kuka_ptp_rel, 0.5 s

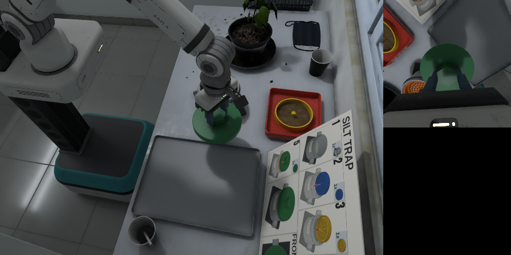R joints 15 44 84 0 52 -160, 661 -158 154, 0 0 -100, -57 -82 0, 44. Torso joints 487. Base. Camera 745 -618 819, -19 51 -84, 97 21 -9

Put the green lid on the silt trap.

PTP_REL {A1 -10.13, A2 -4.37, A3 6.61, A4 -0.01, A5 -1.95, A6 -4.03}
GRIP(34.3)
